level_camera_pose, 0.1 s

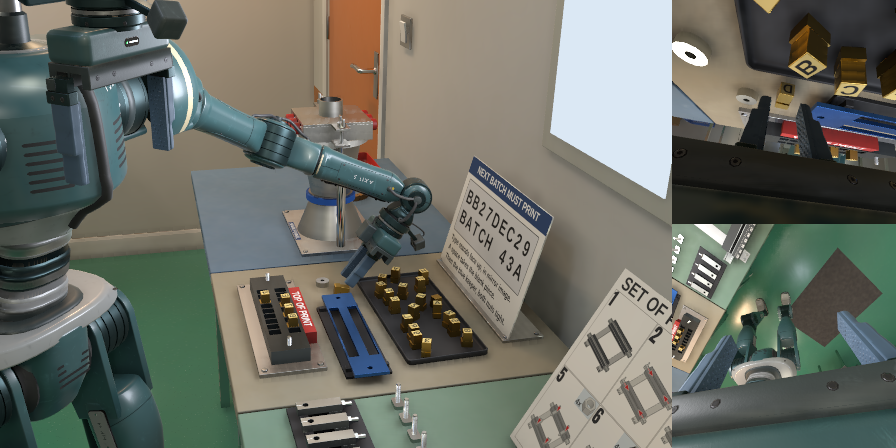R -202 229 736, 0 100 0, -46 0 -89, 110. L 31 710 1463, -60 79 -12, 19 0 -98, 29. Base. Camera 749, 0 38 93, 100 0 0
R450557434500600500454500411110 L508678616440579488519500402029 B500500500

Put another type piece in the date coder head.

L507679616
